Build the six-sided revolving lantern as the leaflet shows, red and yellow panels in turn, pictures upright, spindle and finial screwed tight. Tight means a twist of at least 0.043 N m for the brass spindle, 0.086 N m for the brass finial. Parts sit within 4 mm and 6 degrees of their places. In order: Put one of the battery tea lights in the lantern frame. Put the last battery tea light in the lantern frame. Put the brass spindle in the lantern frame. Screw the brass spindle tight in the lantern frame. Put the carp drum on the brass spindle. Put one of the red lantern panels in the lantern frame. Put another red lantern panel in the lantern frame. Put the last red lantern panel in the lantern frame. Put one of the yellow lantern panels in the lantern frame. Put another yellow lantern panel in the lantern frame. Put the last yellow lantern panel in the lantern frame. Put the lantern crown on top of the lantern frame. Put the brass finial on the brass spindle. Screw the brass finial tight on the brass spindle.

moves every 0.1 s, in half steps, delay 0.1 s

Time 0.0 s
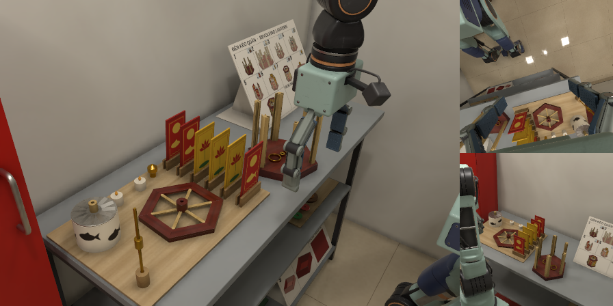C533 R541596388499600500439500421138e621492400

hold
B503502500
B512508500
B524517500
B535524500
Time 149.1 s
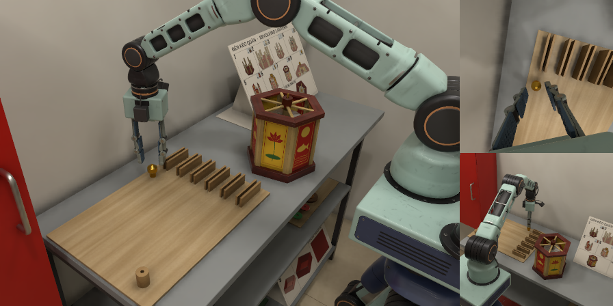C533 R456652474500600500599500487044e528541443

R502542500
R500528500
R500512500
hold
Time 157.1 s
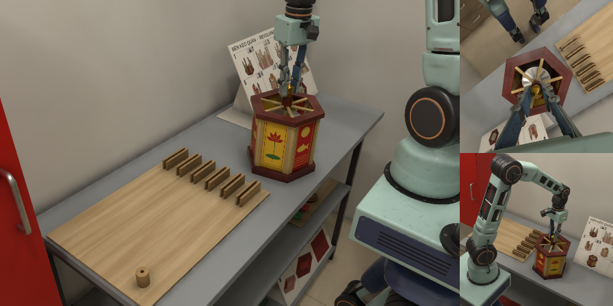C533 R546608499500600500411500455026e588494436

R498502502500608498500
R498502502500608498500
R500502502500608498500
R500502502500608498500
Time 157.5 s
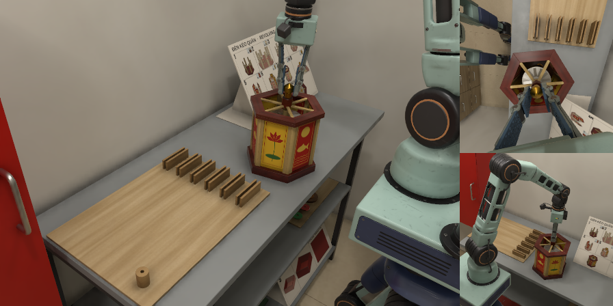C533 R546608499500600500406500535026e586494435

R498502502500608498500
R498502502500608498500e496502501
R500502502500608498500
R500502502500606500500
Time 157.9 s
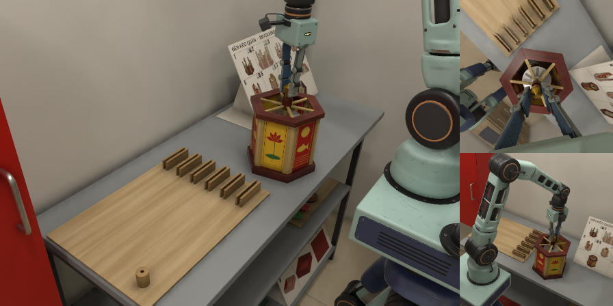C533 R546608499500600500471500596026e584494434

R500502502500608500500
R500502502500610498500
R500502502500608498500
R500502502500602500500
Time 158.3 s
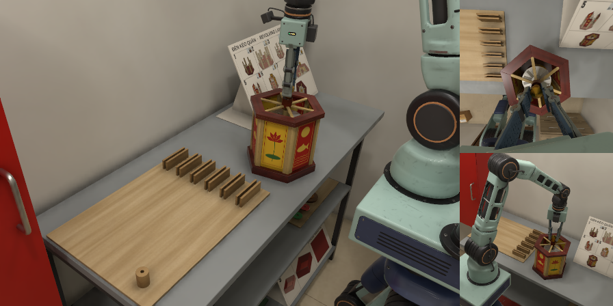C533 R546608499501600500541500591026e583495433

R500502502500576500500
R500502502500548500500
R500502502500532500500e485502495
R500504502500530500500e462506484
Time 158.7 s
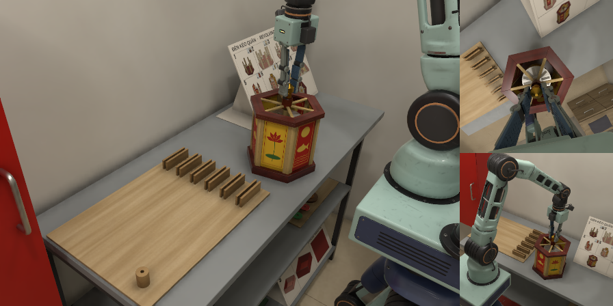C533 R546608499500600500580500559026e581495432

R500504502500530500500e442510472
R498502502500530498500e432516469
R498502502500528498500e436518469
R497500504502516500500
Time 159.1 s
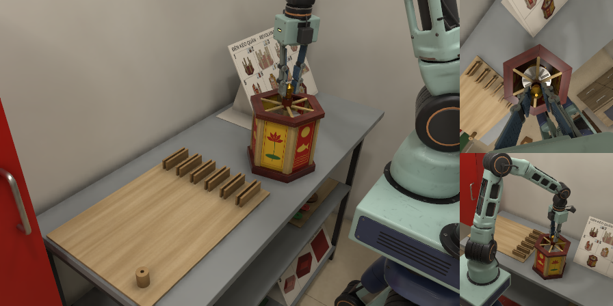C533 R546609499500600499592500539026e571496427

hold
R499500504500500500500e490502496
R498500502
hold
